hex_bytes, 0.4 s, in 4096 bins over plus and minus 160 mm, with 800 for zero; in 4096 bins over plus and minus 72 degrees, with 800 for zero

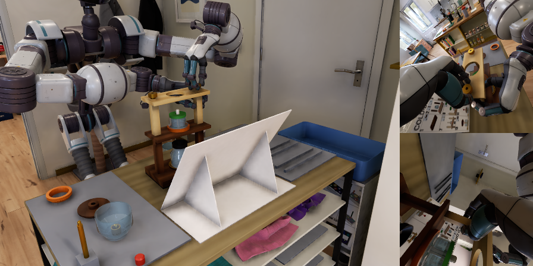R -21 341 1115, 56 25 -79, 81 0 58, 18, tips 20 37 152, 28 75 154, 6 75 154. L -16 261 1109, 1 100 2, 50 -2 87, 32, tips 22 -32 153, 34 -85 155, 9 -84 154. Base. Camera 588, -1 38 93, 100 3 0

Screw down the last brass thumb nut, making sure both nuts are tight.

800800800800800800FA08008008008008008008008008008078078017FF800394BEC7FE7F080680082F8018008187FF800800800
